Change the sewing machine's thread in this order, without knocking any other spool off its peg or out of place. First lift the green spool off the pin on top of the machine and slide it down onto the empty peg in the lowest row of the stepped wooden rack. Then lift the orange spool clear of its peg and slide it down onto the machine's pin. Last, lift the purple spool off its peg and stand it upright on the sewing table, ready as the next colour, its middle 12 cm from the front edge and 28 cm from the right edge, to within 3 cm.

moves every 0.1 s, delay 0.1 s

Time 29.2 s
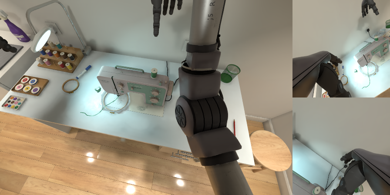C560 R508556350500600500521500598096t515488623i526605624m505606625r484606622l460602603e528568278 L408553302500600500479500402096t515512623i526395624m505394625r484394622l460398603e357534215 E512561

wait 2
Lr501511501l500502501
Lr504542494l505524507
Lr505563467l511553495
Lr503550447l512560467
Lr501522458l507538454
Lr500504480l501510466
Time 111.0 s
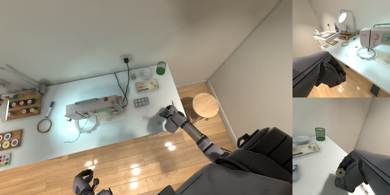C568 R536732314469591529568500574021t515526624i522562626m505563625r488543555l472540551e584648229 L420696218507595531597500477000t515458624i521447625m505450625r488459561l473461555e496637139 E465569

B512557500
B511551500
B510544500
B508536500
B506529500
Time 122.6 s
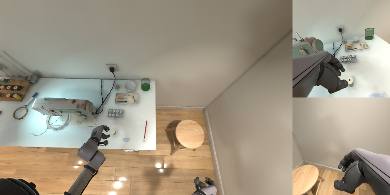C562 R578712226506591541599501483033t515522624i523571626m505570625r489540566l473538559e540637134 L432716294531595511534500406033t515477625i523429626m505430625r489460565l473463559e406642193 E522563

L491522506t500502500m500498500
L495512503
L498504501
hold
hold
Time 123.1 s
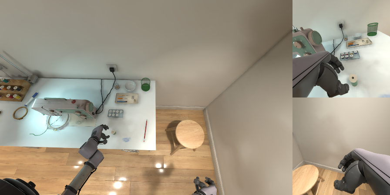C562 R578712226506591541599501483033t515522624i523571626m505570625r489540566l473538559e540637134 L429724296531595511534500406040t515481624i523425625m505426625r489460566l473462560e405643197 E522563

L511503504
L521506507
L520511507
L510515504
L503515501
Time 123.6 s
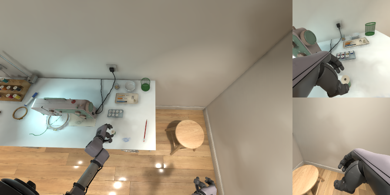C562 R578712226506591541599501483033t515522624i523571626m505570625r489540566l473538559e540637134 L436730299530595511534500406040t515481624i523425625m505426625r489460566l473462560e413647200 E522563

L501513500
L500512500
L500511500
L500507501
hold
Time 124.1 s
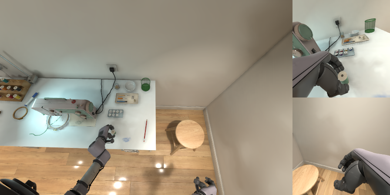C562 R578712226506591541599501483033t515522624i523571626m505570625r489540566l473538559e540637134 L436735299531595511534500406040t515481624i523425625m505426625r489460566l473462560e415648202 E522563

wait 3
Lt500498500i500502500m500501500
Lt500494500i500505500m500505500
hold
Lt500495500i500505500m500505500
Lt500496500i500505500m500505500
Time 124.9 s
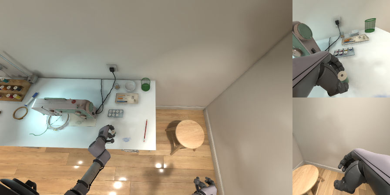C562 R578712226506591541599501483033t515522624i523571626m505570625r489540566l473538559e540637134 L436735299531595511534500406031t515476624i523430625m505430625r489460566l473462560e415648202 E522563

Lt500496500i500505500m500505500
Lt500496500i500505500m500505500
Lt500501500i500501500m500505500
Lt500497499i500502499m500501499
Lt501491498i500504499m500502499r500500498l500500499
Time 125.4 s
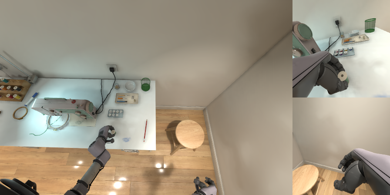C562 R578712226506591541599501483033t515522624i523571626m505570625r489540566l473538559e540637134 L436735299531595511534500406024t515474625i522435625m505436625r489460566l473462560e415648202 E522563

Lt501485496i500506498m500503498r500500497l500500497
Lt501487497
Li499507498m500505498r500500497l500500497
Lt502488497m500506498r500500497l500500498
Li499508498l500500498
